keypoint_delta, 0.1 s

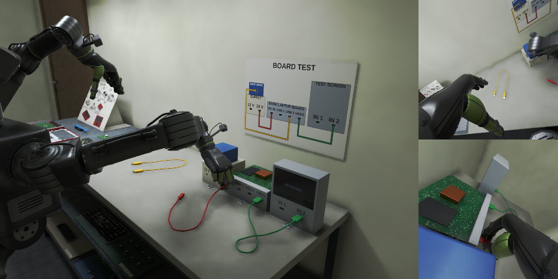R 52 472 936, 11 99 5, 59 -3 -81, 5, tips 14 36 124, 25 55 125, 8 58 125, -10 40 61, -20 38 55. L -344 163 1002, 0 100 0, -53 0 -85, 96, tips 15 12 123, 21 -106 124, 4 -106 125, -13 -107 122, -28 -104 102. Base. Camera 521, 0 31 95, 100 0 0

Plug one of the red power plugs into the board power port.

R500500504504499497498499505t509544474i494477488m496479488r500500500l501500500 L500500501501500499501501499 B500500500
